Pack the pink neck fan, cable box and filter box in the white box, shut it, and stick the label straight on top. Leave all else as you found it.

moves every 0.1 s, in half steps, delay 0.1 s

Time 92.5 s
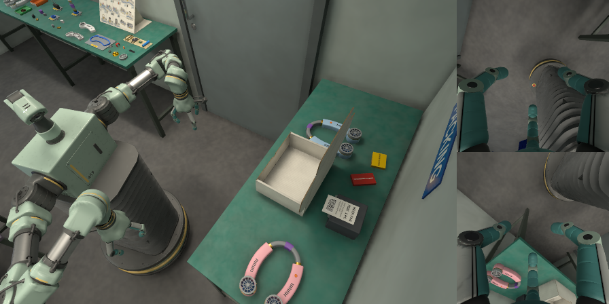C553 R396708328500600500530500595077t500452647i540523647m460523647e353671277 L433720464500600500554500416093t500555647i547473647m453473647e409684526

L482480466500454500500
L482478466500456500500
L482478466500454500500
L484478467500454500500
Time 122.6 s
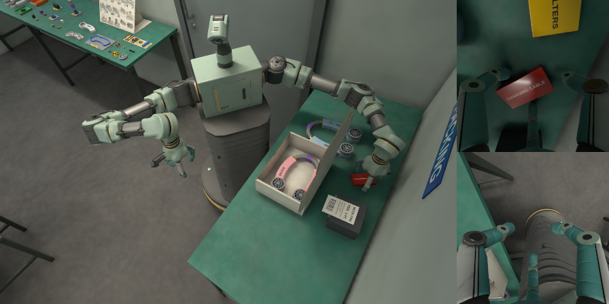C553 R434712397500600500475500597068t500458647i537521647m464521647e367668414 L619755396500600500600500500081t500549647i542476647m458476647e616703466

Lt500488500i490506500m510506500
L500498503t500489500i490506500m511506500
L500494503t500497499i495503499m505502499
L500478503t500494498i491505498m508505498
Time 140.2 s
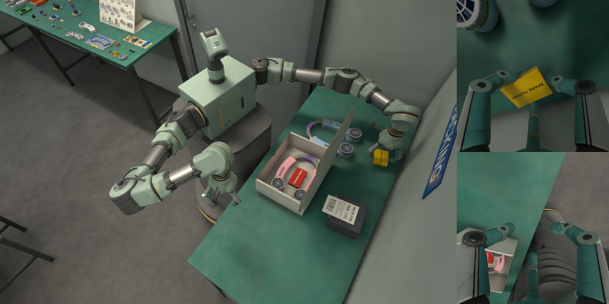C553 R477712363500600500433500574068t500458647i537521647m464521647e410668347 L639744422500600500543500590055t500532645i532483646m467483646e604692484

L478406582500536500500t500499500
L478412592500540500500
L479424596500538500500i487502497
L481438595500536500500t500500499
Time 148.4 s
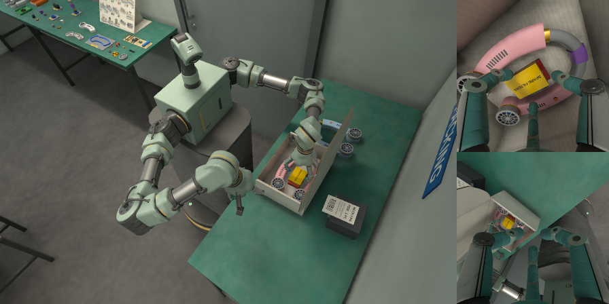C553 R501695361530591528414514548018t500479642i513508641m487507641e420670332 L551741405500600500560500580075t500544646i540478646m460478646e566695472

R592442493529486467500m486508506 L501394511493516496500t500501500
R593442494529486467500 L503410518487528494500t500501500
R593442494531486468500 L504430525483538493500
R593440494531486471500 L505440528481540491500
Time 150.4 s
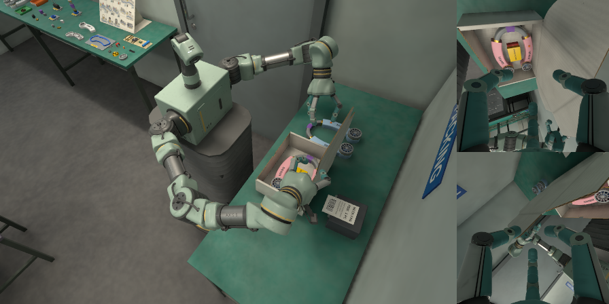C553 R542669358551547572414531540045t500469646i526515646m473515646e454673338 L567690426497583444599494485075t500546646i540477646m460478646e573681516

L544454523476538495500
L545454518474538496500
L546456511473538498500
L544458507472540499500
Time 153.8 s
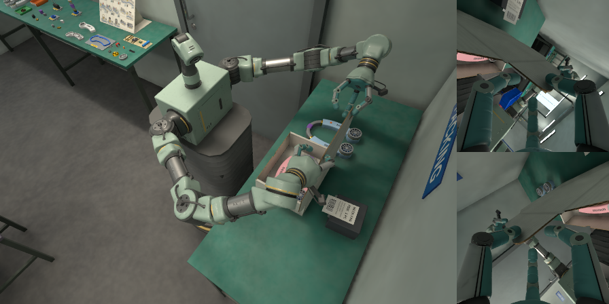C553 R548670370555547569418548532045t500469646i526515646m473515646e455676339 L582671415451547427555452432048t500532646i527484646m472484646e573681503

R488508511472488462500 L483508507473510461500t500500501i500500501m501500501
R485510511471492464500 L484508510473508461500
R482510511471492464500 L484510512473508461500
R482510511469494462500 L484510512473506461500
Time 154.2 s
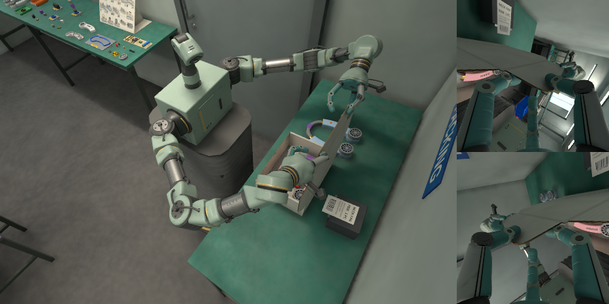C553 R546672371562546564431571516046t500468647i526516646m473515646e450682336 L579672416458546422535429439046t500532647i525483647m473484647e574688510

R482512511471494461500i502499500 L484512512473506461500i502501500
R482512511471498461500t500502500 L482514511472504462500t500498499e496552531
R482514514472498462500 L482516511471502461500i504502500e496554529
R482516514471500461500i505498501 L482518511471500461500t500496499i505502501
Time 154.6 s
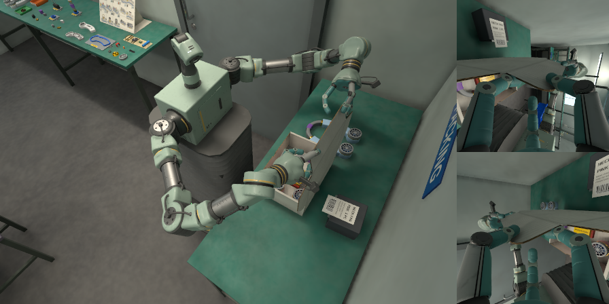C553 R544674373569542559447585502046t500466647i523517646m473515646e445686334 L577674418465542416518415450046t500534647i523483646m473484647e574693515

R484518512471498461500t500504499i506498501 L482518511471500461500i507502501
R485520511471498461500t500505499i507498501 L484520510471502461500t500495499
R488520511471498461500 L486520509471502461500i508502502
R489522509471500461500t500506499i507498502 L488522508472502459500t500494499
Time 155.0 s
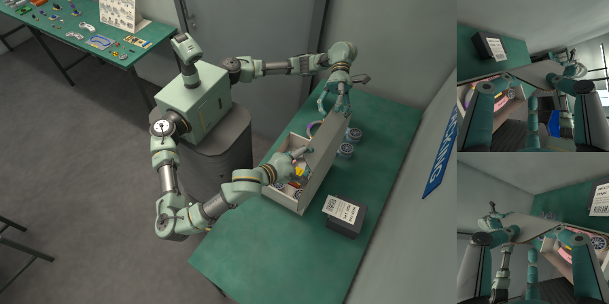C553 R541677375579533552470594485046t500467647i525516646m473515646e436694331 L574677420475533409494406468046t500533647i525484646m473484647e572705523

R489522509471500461500 L489522506473500461500i507502502
R491522508471500461500i506498501 L489522506473500461500i506502501
R492522506471500461500 L492522506471500461500t500495499
R493524505471500461500t500504498i504498500 L493524505471500461500t500495498
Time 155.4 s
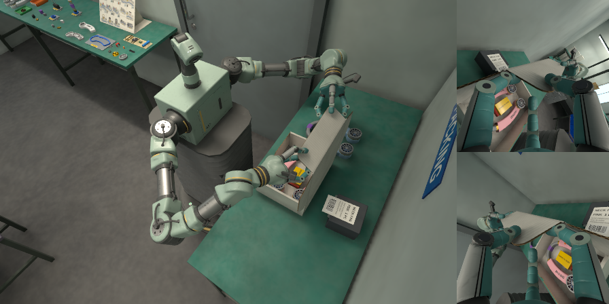C553 R540680376585524547490595471047t500469647i528516647m473515646e432699331 L573681421481524405475405481047t500531647i528485647m473484647e570711527

R493522505471498461500i503498500 L495524503471502461500i504501500
R495522503471498461500 L495522503471500461500
R495522503471500461500i502499500 L497522503471500461500
R497522500472500459500i501499500 L499522502472500459500i503501500
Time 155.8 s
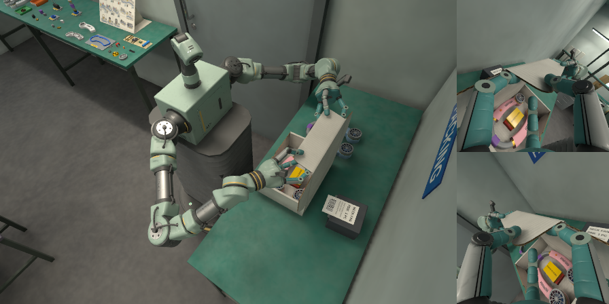C553 R540685376589510544514587453047t500469646i529515647m473515646e426709332 L572685421485509402451413499047t500530646i529485647m473484647e565723532

R500522500471500461500e486544509 L500522500472500459500i502501500
R501522498472500462500e491544511 L501522498472500459500
R501522498472500462500i501498499 L503522497472500462500i502501500
R501518498477500466500t500503500 L503518500477500469500i501501500
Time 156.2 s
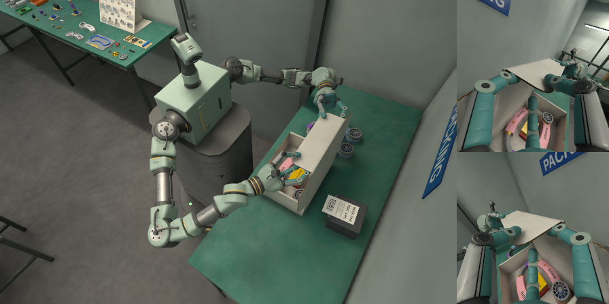C553 R540688376590498543530575441046t500470646i528516647m473515646e424714333 L573688421486498401434425511047t500530646i529485647m473484647e562730532

R500512500483500477500i500498499 L502510501484500478500
R497498500497500497500i500499500 L499498504498500499500t500497500
R492486503513500519500 L495486506514502518500i500501500
R489476504525500532500t500502499 L495476509523500531500
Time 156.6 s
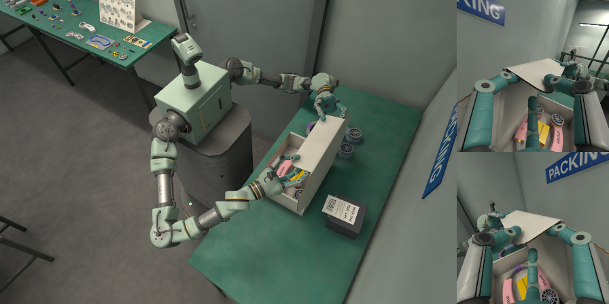C553 R540689375590493544536568437046t500470647i528515646m473515646e423719334 L573690421486493401429431515046t500530647i529485647m473484647e559735531

R489474504528500538500i500499500 L494474510528500538500t500498499i499500499
R489476501531500538500i500499500 L496474510527500539500
R489476498531500538500 L499476513525500541500t500499499
R487476494532502536500t500501500 L502478513525500541500
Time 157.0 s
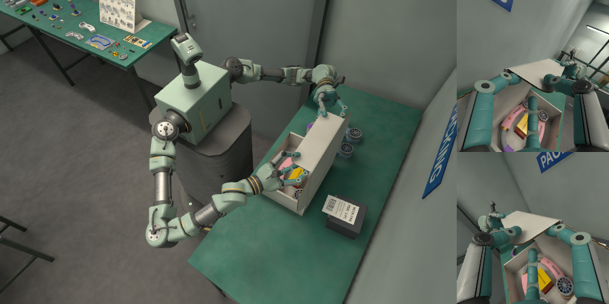C553 R538686376590505544519585450045t500470646i527515646m473515646e423710332 L573686423485505401447415503045t500529646i527485646m473484647e564725534

R485478490531502535500i500501500 L505478515525498541500
R479480479529502534500 L513478527522498538500i500500501
R469482462527500529500 L527482542521498534500t500500501
R455484436523502523500 L548486563515498529500
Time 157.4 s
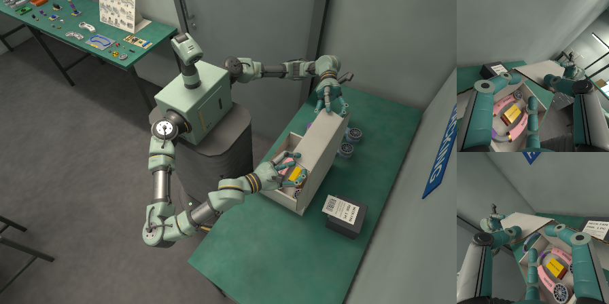C553 R535683372588516545500594466045t500470647i527515646m473515646e422705331 L575683427484516403468406490046t500530646i528485647m473484647e566718536

R451490417518506519500t500501500 L566490571513494525500t500501501i499500500
R467498413521512518500t500499500 L573498556512488526500t500501500
R492504421526518522500 L571502531513482530500
R511508430531520525500 L569508510514480536500
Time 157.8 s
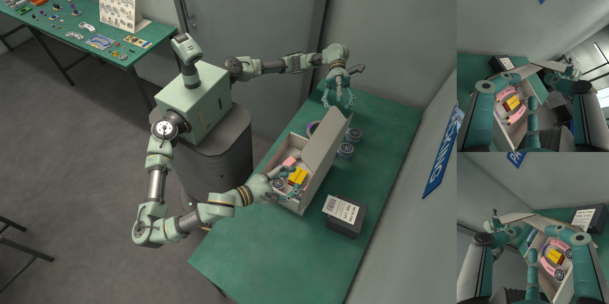C553 R530683358588520542487597479046t500470647i527515646m473515646e415703331 L587683436486521403484403482046t500531647i527485647m473484647e565713541

R520508432533522526500 L571508501514476539500
R520506435533524526500 L569508500515476540500
R520506435533524526500 L567506500517476539500
R519506436531524525500 L565506501517476539500
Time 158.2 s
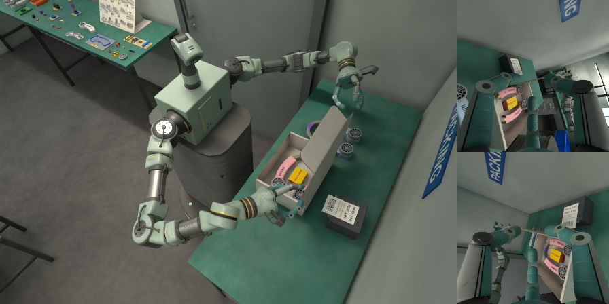C553 R533685346590527535471596502046t500469647i527515646m473515646e417700330 L599685436494527404510404472046t500531647i527485647m473484647e567709539

R520508435533524526500 L565506501515476537500
R520508435532524528500 L568506501514476539500
R519508436532526528500 L568508501515476537500
R516518442528528522500 L562518502512472535500
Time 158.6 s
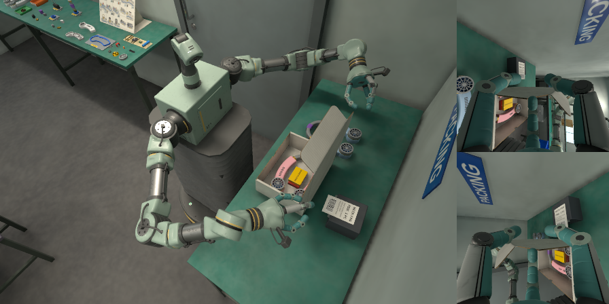C553 R537687334589535528458587524046t500469647i527515646m473515646e422696330 L612687436500535406536413467046t500531647i527485647m473484647e570704534

R514532451527532515500 L550530501508468531500
R508548470517536505500 L528550501501464520500e491538508
R502562486510538498500 L510562501495462509500
R499564502504536493500 L499564502492464501500
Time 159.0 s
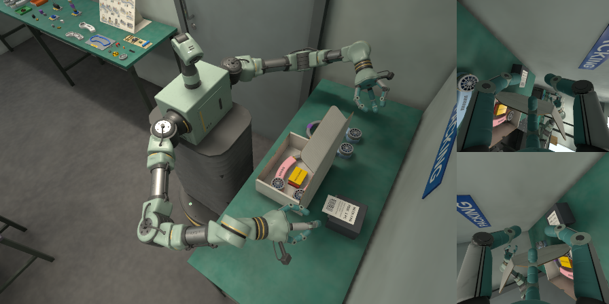C553 R539693327591538517458580542046t500469647i527515646m473515646e422696330 L619693436510538408553420472046t500531647i527485647m473484647e570704533

R496558507502532491500 L493558502490468499500
R498546509502526491500e479522503 L494544500491474498500
R498532506501518493500 L494532500493482499500
R497518503501510496500 L496516499496490499500
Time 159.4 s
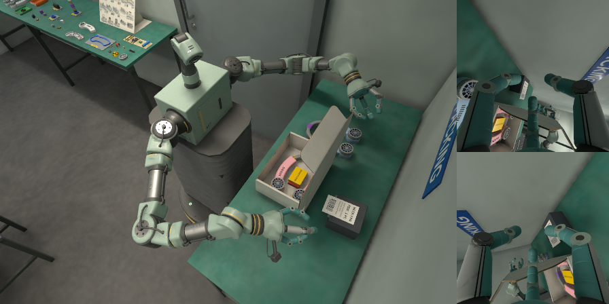C553 R539703328594533500471582550046t500469647i527515646m473515646e415702330 L619703436529533410556418488046t500531647i527485647m473484647e565716540

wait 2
L499498502
hold
R499496504t500495500i503502500m496502500 L496498502t500504500i503498500m497499500
R497496516t500489500i509506500m490506500 L482498500t500511500i509494500m490495500
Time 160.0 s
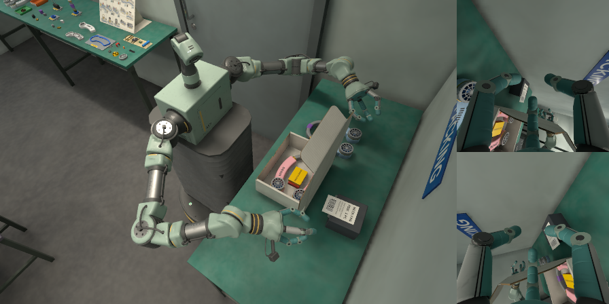C553 R539704328595533498473582551048t500468647i528516646m472516647e415703331 L619705436530532410556418489047t500532647i527484647m473484647e564717541

R495494530 L465496501500498500500
R486494543m494504500 L449494503
R479494548 L445494508
R477496554 L441494507
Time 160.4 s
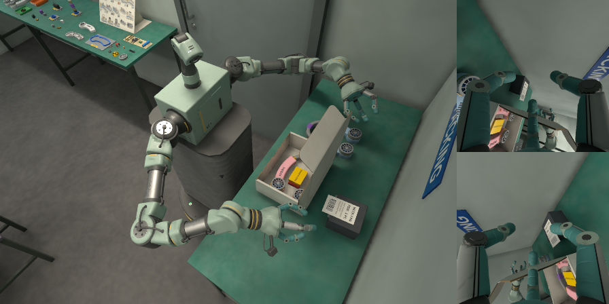C553 R537704333595533498473582551063t500458647i536521647m471519646e413703331 L613704437531533411556418490063t500542647i536479647m470481646e563717544

R481496558m492503501 L439496503m492498501
R487496566m487504501 L434496493m487496501
R493496568500500500500m485505501 L432498486500502500500m486496501
R500496569499494502500m488504501 L435498477502506501500m488496500
